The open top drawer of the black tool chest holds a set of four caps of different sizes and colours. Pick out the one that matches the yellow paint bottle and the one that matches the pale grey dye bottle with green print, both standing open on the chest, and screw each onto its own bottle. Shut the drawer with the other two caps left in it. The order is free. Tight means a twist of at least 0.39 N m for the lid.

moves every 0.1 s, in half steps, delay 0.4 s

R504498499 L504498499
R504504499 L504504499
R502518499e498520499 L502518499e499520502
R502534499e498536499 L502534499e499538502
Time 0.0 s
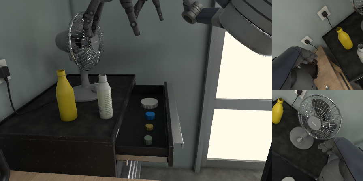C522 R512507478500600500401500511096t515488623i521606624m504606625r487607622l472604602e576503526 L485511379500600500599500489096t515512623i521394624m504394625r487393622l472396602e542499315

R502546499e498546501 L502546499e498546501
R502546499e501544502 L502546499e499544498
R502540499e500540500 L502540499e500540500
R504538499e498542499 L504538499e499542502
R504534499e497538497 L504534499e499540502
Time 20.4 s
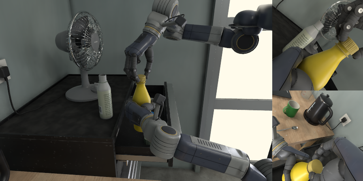C522 R501548400500600500410500456025t516526624i524565625m507566625r490543556l478542551e544517485 L502573410524501597597505476031t509492623i521446619m504446616r488448617l470429612e589603342

R502500501501546502500t502527491i498488496m499487495 L500496500500486500500
R502500501500532500500t503530489i498486495m499485494 L502498499498490501500
R502500501500518500500t502528490i498487495m500486494
Rt503530490m500485494
Rt502523493i498490497m500489496 L502496501
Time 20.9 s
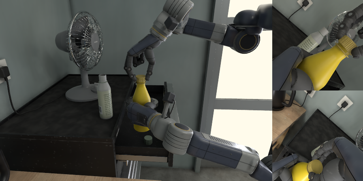C522 R501549400500600500401500517025t516525624i524565625m506566625r490543556l478542551e542511472 L501573410505501600600505495031t509492623i521446619m504446616r488448617l470429612e596605348

hold
Rt501518495i498493498m499491497
Rt500506499i499497499m500497499
Rt500499500i500501500m500501500
Rt500498500i501502500m501502500
Rt500498500i500503500m500503500
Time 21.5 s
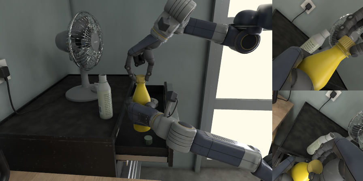C522 R501549400499600500404500528027t515524624i524565625m506566625r490543556l478542551e542511469 L500573410502501600600505498031t509492623i521446619m504446616r488448617l470429612e597605349

Rt500497500i500504500m500504500
Rt500491499i500510500m500509500r500500503l500498504
Rt500493499i500509500r500499503l500499503
Rt500497500i499506500r500498507l501498506
Rr500499504
R502498501500498500500l500500503
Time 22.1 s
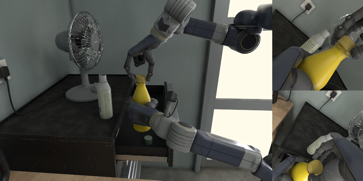C522 R501549400500600500404500528038t515519624i525571625m507572625r490542556l478541552e542511469 L500573410502501600600505498031t509492623i521446619m504446616r488448617l470429612e597605349

R502498501500488500500i500501500r500500502l500500502e503494510
R502498501500474500500
R504498501500458500500r500500502
R505498503500446500500r500500502l500500501
R505498503500438500500
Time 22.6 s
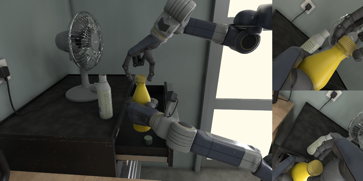C522 R501549400500600500403500524047t515516624i524577625m507577625r490541563l478540558e542510470 L500573410502501600600505498031t509492623i521446619m504446616r488448617l470429612e597605349

R504498501500430500500e507528554
R504498501499428498500
R504498501500428500500
R502498501498428501500e504540528
R502498501498428501500
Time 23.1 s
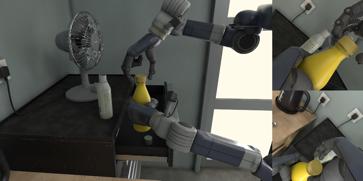C522 R501549400500600500404500471047t515516624i524578625m507577625r490541565l478539559e544515483 L500573410502501600600505498031t509492623i521446619m504446616r488448617l470429612e597605349

R504498501500428500500
R504498501500428500500
R504498501500426500500
R502498501501426502500e490512465
R502498501501428502500
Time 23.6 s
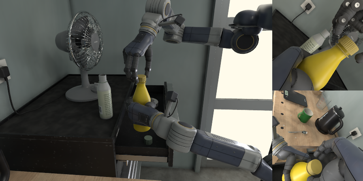C522 R502548401500600500445500417047t515516624i524578625m507577625r490541565l478539559e544526489 L500573410502501600600505498031t509492623i521446619m504446616r488448617l470429612e597605349

R504498501500428500500
R504498501500434500500
R502498501501442502500
R502498501501454502500
R504498501500468500500
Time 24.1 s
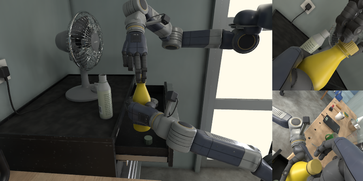C522 R502548401500600500512500401047t515516624i524578625m507577625r490541565l478539559e541530478 L500573410502501600600505498031t509492623i521446619m504446616r488448617l470429612e597605349

R504498501500482500500
hold
hold
Rt500504500i500496500m500496500
R502500499t500505500m500495500
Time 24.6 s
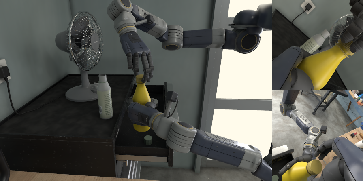C522 R502548401500600500548500412047t515516624i524578625m507577625r490541565l478539559e539527467 L500573410502501600600505498031t509492623i521446619m504446616r488448617l470429612e597605349

Rt500505500i500496500
R502498499t500504500i500496500m500495500
Rt500504500i500496500m500495500
Rt500504500i500496500m500495500
R502500501t500504500i500496500m500495500
R502500501500502500500t500499500i500497500m500495500
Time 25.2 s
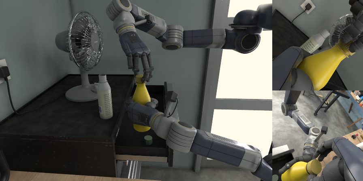C522 R502548400500600500548500412036t515521624i524573625m507572625r490541565l478539559e539527467 L500573410502501600600505498031t509492623i521446619m504446616r488448617l470429612e597605349

R504500501500514500500i500496500m499500500e501498518
R504500501500528500500t500507499i500499500m499498499
R502498501500544500500t502522495i499494499m499492497r500500498l501500498
R502498501500558500500t504533489i498488496m500486494r500500497
R502498501500568500500t505534487i498485495m500484493l501500497
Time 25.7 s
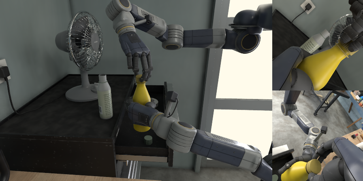C522 R502548400500600500544500410030t515522625i524567625m507566626r490541565l478539559e539526468 L500573410502501600600505498031t509492623i521446619m504446616r488448617l470429612e597605349

R504500501500574500500i498483494m499483493r500500497
R504498501498576501500r500500497l501500498e515492554
R504498499498578501500l500500498
R504498499500578500500r500500497l500500498
R502498499500578500500e508462512
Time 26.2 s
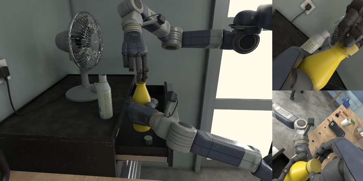C522 R501548400500600501489501401025t514527624i524567625m506566625r490541562l479539556e542530483 L500573410502501600600505498031t508492623i521446619m504446616r488448617l470429612e597605349

R502498499500578500500t505533487r499501497l500501498
R502498499500578500500
R502498499500578500500e498454470
R502498499500578500500t507533487r500501499l500501498
R502498499500572500500
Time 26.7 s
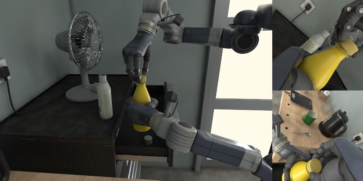C522 R501548401500600500425500434024t514526624i525567625m505565625r490541558l479540553e545521489 L500573410502501600600505498031t508492623i521446619m504446616r488448617l470429612e597605349

R502498501500564500500t511533487i496485495r500501499l500501499e496470449
R501498502500552500500
R501496502501538502500t515533487m500482492r500501499 L502498499500496500500
R503496503501520502500
R503498503500508500500t517533487
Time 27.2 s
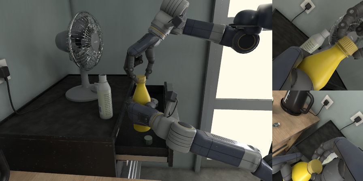C522 R502549400500600500400500491024t508527624i525565624m505566625r490542557l478541551e544511478 L500573410503501600600504497031t508492623i521446619m504446615r488449617l470429612e597605348

hold
Rt518533487m499481492
hold
R503496503500512500500
R503496503500522500500t518534486i497485495
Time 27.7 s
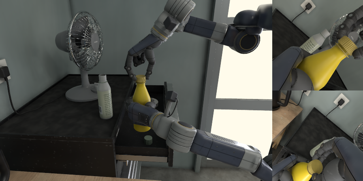C522 R501549400500600499401500514024t508527624i524565625m506567625r490543556l478542551e543509474 L500573410503501600600504497031t508492623i521446619m504447615r488449617l470429612e597605349

R503498503500524500500
R503498503500524500500
Rt521534486 L502498499
R502498501500508500500
hold
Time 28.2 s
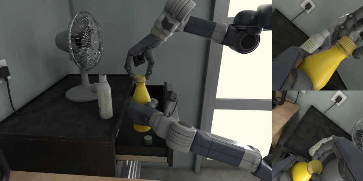C522 R501548401500600500402500522024t508527624i524565625m506567625r490543556l478542551e543509471 L500573410503502600600504497031t508492623i521446619m504447615r488449617l471429611e597605348

hold
R504498505500514500500
R504498505500522500500
R503498503502518499500
hold
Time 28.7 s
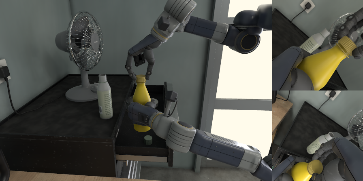C522 R501548401500600499404500529024t508527624i524564624m506567625r490543556l478542551e543509470 L500573410503502600600504497031t508492623i521446619m504447615r488450617l471429611e597605348

hold
hold
Rt513518495i498493498m499489496
R503496503t500501500i500499500m500499500
Rt500499500i500502500m500501500
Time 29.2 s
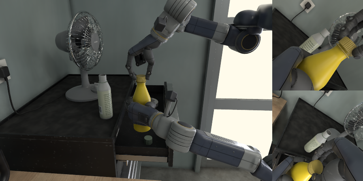C522 R501548401500600500407500538024t508527624i524564624m506567626r490543556l478542551e542509467 L501573411504502600600504496031t508492623i521446619m504447615r488450617l471429611e597605348

R505496503t501498500i500503500m500502500
R504492501t501497500i500503500m500504500
R504486501t502492500i500507500m500508500r500499502l500499501
R504480501t505488500i500516500m500511499r500497503l500499503e504488499
R504476501t506491500i499512500r500498506e506484498 L502496501
R503470503498498501500t505496500i499505500r500499504l501498506e504486501 L490490495500498500500
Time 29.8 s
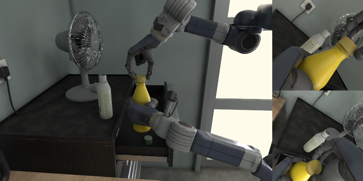C522 R501548401500600500408500539030t507524624i524567625m507569626r490543556l478542551e543508467 L500573410502502600600504498031t508492623i521446619m504447615r488450617l471429611e597605349

R504468507m500501500l501500503e506486507 L477480486498496501500
R504472520500492500500r500500502l500501503 L460470476498492501500
R505480534500486500500r500500502l500500502 L448464469500488500500
R506490544500484500500r500500502l501499503 L434458467500486500500
R509502552500482500500r500500502l501499502 L424458468498486501500e431470455
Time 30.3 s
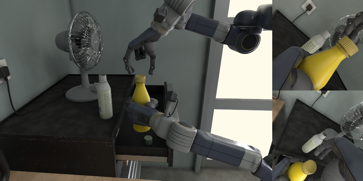C522 R502541402500600500408500539053t514513624i524580625m507581625r490540562l478539557e544504467 L497571408500501600600505500031t508492623i521446619m504447615r488450617l471429611e595605347

R509508554500480500500r500500502 L419460471498484501500e428464458
R509508554500480500500r500500502 L414466477498484499500
R509508552500480500500 L411472486500484500500
R509508552500480500500 L407480495500484500500
R507508554500480500500e527516567 L406488506498484501500
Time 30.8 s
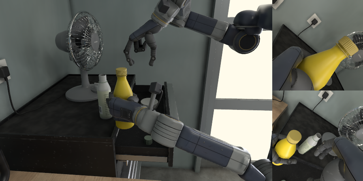C522 R503539414500600500403500523052t514513624i524580625m507581625r490540565l479539560e547505483 L477561399487501599599505513031t508492623i521446619m504447615r488450617l471429611e578599337

R507508554500480500500 L406494514498484501500
R508506550500482500500 L407502523499486498500
R508506541499484498500 L408510528499488498500
R507504531500486500500 L409514532498488501500
R507504523500490500500 L412514534498488501500
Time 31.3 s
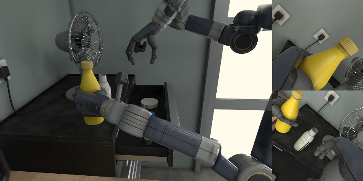C522 R504542427499600500400499506052t514513624i524580625m507581625r490540566l479539560e553510501 L452557398475501597597505525031t508492623i521446619m504447615r488450617l471429611e559588336

L416514534498488499500
R503498503 L425514536498488499500
L457514552499490498500
L493514569499492498500
L521510567
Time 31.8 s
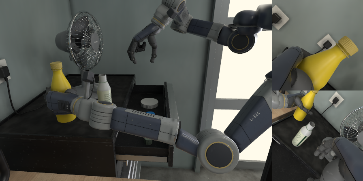C522 R505543436500600500400500493052t514513624i524580625m507581625r490540566l479539560e558514510 L424560407464501593593505535031t508492623i521446619m504447615r488450617l471429611e542575353

L541506557e518528503
L540512538e518528497
L526522518e514518513
R501500498 L512524507e510508522
L505522503e504502522
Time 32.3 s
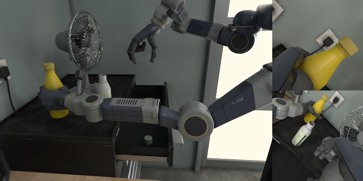C522 R505543437500600500400500493052t514513624i524580625m507581625r490540566l479539560e558514510 L421564424459501591591504541031t508492623i521446619m504447615r488450617l471429611e541573365

L504516501e501498516
L504510499e499496511
L504504499e498496507
Le497496503
hold
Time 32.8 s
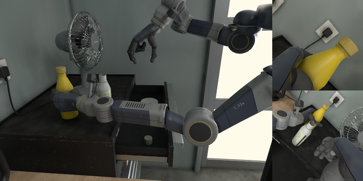C522 R505543436500600500400500493052t514513624i524580625m507581625r490540566l479539560e558514509 L424570426459501591591504541031t508492623i521446619m504447615r488450617l471429611e544576369

hold
hold
hold
R501500498
R501500496
hold
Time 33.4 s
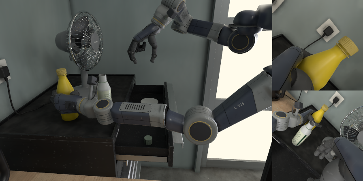C522 R505543436500600500400500493052t514513624i524580625m507581625r490540566l479539560e558514509 L424571427459502591591505541031t508492623i521446619m504447615r488450617l471429611e544576369

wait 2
Lt507506501i500493501m499490504r500491502l501494500
Lt512517500i499494500m500492502r501491502l502490499
Lt511518499i499487504m500490503r501487505l502487498
Lt510517497i498487504m500488505r501487504l502487497
L506496498t502515495i500487503m500488505r500487503
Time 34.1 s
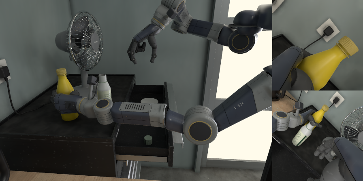C522 R505543436500600500400500493052t514513624i524580625m507581625r490540566l479539560e558514509 L424571427459502591591505541034t510494624i521445619m504446616r488448617l471427612e544576369

Lt495514495i500486502m500488504r500486502l499497499
Lt491506497i501486501m500489501r500487502l498500500
Lt494494502i501486500m499490500r500487501l498501501
Lt495492502i501486500m499490500r500489499l499501501
Lt497493502i501487498m499490499r500491498l500499500
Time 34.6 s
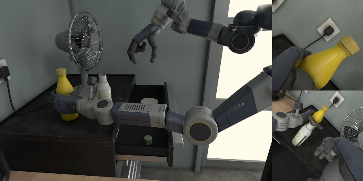C522 R505543436500600500400500493052t514513624i524580625m507581625r490540566l479539560e558514509 L425572426459502591591504541082t519520620i520422624m504425623r489424623l473411609e544577369

Lt497493501i501490498m500490499r499491498l499496499
Lt499493501m500490498r499490498l499495498
Lt499493501m500491498
Lt500493501i500499500m500494499l499497499
L503496497t500493501
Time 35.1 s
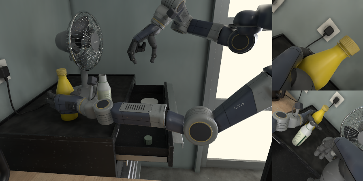C522 R505543436500600500400500493052t514513624i524580625m507581625r490540566l479539560e558514509 L424571426459502591591504541091t512511622i522402623m503409622r489407622l471408608e544577369

L505496495t500493501l499497499
Lt500497500
Lt502505500
Lt506510500
Lt508509500
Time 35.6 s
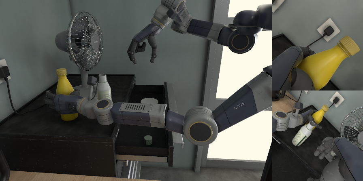C522 R505543436500600500400500493052t514513624i524580625m507581625r490540566l479539560e558514509 L425571426459502591591504541085t512500624i522400623m503401621r488402621l470406607e544577369

R502508493500492500500t501504500i500499500m500499500 L507496490t501496501i499504503m501503505r499502501l502497499
R505524482500478500500t501508500i500497500m500497500r500500498l500500498 L515494473t498492501m501503504
R506542469500462500500t501503500i500499500m500499500r499500500l500500499e495538504 L522494454501500502500m501503503
R506558457501448502500t500498500r500500501l500500501e495550505 L528490438t499498500
R509568452501440502500i500501500r500500501l500500501e492564502 L534490430e522522425
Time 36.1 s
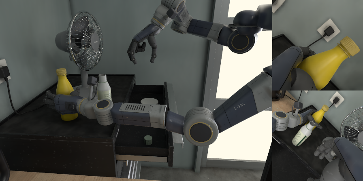C522 R505544435500600500400500491052t515514624i524580625m507580625r490540566l479539560e558515509 L425571425459502591591504541092t518509624i522401623m503401622r488402621l471405607e545577368

R509570450500438500500e490568495 L537494427e525522428
R509570450500438500500e490566488 L548496436502504499500e535526440
R509570452500438500500e489564482 L565496450502510501500e548532449
R508570454498438501500e489560476 L584496466501514502500e559538460
R506572457498442501500e488556472 L596498481501516502500e567542473
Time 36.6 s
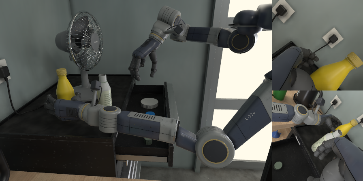C522 R506561424500600500417500444049t515515624i524579625m507579625r490540566l479539560e556529510 L432570409459501591591505541083t515502624i521404626m504404625r487404622l473405607e551584350

R507574465501454502500e492552473 L602498492501520504500e568540485
R507574479501472502500e499548482 L603500498503526503500
R504566491498486501500e505542490 L584500509503530503500
R501550498e507530496 L551500525502534506500
R501532502 L524500526502528506500
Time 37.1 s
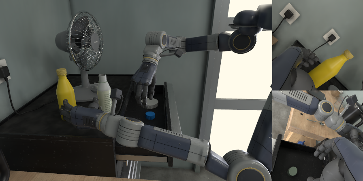C522 R508583411500600501460501408050t515515624i524579625m507579625r490540566l478539560e553545503 L458570400473500596596506527083t515502624i521404626m504404625r487404622l473405607e568595339

L508498512501514504500
L502498501
R504498499 L504498501500502500500
L504498501
hold
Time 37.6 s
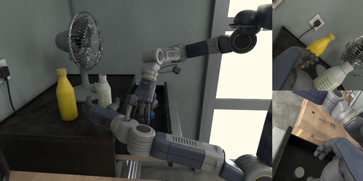C522 R508593411500600500464500407050t515515624i524579625m507579625r490540566l478539560e554552502 L468571404493498600599508507083t515502624i521404626m504404625r487404622l473405607e572597340

hold
hold
R502498501 L501500502
hold
R502498501
hold
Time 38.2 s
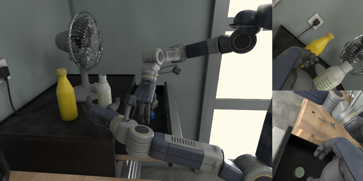C522 R508593411500600500464500407050t515515624i524579625m507579625r490540566l478539560e554552502 L468571404494498600599508506083t515502624i521404626m504404625r487404622l473405607e571597340

hold
R502514499 L502498514
R502530499 L500498529
R502544501 L499498540
R501552502 L499498546
R502552501e507522496 L499498548
R502548499 L499498546
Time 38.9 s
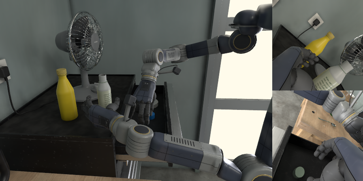C522 R508595411500600500464500407050t515515624i524579625m507579625r490540566l478539560e555554502 L468571406494498600599508506083t515502624i521404626m504404625r487404622l473405607e570596341

R502540499 L500498544
R502534499 L499498542
R502532501 L499498540
R502530501 L499498540
R502522499 L499500534
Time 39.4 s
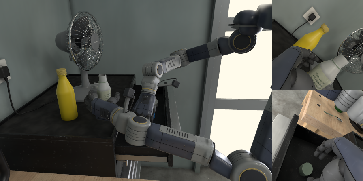C522 R508609411500600500464500407050t515515624i524579625m507579625r490540566l478539560e557561501 L467571419494498600599508506083t515502624i521404626m504404625r487404622l473405607e567595344

R502516499 L501498525
R502508499 L503498512
L503498503
hold
hold
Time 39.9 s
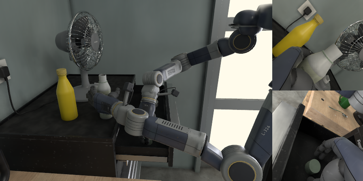C522 R508618411500600500464500407050t515515624i524579625m507579625r490540566l478539560e559565500 L466571430494498600599508506083t515502624i521404626m504404625r487404622l473405607e564594348

Lt500491500i500505500m500508500r500507500l500506502
Lt499476500i500514501m500512500r500514501l495505502
Lt497474502i502511502m498507503r497512501l499501500
Lt500470497i503514500m499514498r497514499l499498499
Lt503468492i502515499m500514498r499514498l500495498
Lt504467488i501514499m501514497r501514498l495499500
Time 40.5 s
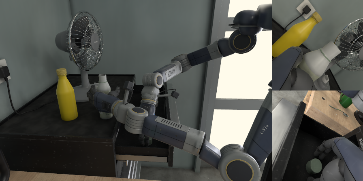C522 R508618411500600500464500407050t515515624i524579625m507579625r490540566l478539560e559565500 L466571430494498600599508506074t515497625i521408626m504409625r487408622l473409609e564594348

Lt504470484i500514498m501513496r502513497l496499500
Lt504472481i500514497m501513495r502513496
Lt504473481i500514497m501512495r501512495
Lt504475480i499514496m501512494r501512495
Li498513496m500511493r501511494
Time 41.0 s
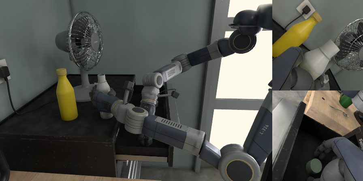C522 R508618411500600500464500407050t515515624i524579625m507579625r490540566l478539560e559565500 L466571430494498600599508506014t517457620i524427626m504429624r486431621l469410609e564594348

Lt501481487m500511493r502511493
hold
hold
hold
L503498497
